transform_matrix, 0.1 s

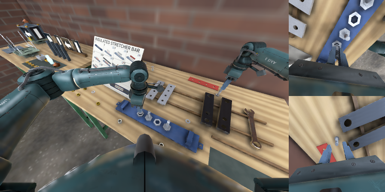R 555 -478 83, 0 -1 -100, -72 69 0, 36. L 401 21 65, 0 1 -100, -98 21 0, 10. Base. Head 0 46. Camera 110 0 454, 70 0 -72, 0 -100 0
right matrix: -0.690 -0.724 -0.001 0.555 -0.724 0.690 -0.005 -0.478 0.004 -0.003 -1.000 0.083; gripper: 0.036
left matrix: -0.209 -0.978 0.002 0.401 -0.978 0.209 0.005 0.021 -0.006 -0.001 -1.000 0.065; gripper: 0.010
base: 0.000 0.000 0.000
head: 0.002 0.800

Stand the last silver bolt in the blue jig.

right matrix: -0.690 -0.724 0.000 0.556 -0.724 0.690 -0.006 -0.477 0.004 -0.004 -1.000 0.057
left matrix: -0.208 -0.978 0.005 0.401 -0.978 0.208 0.002 0.021 -0.003 -0.004 -1.000 0.059; gripper: 0.000
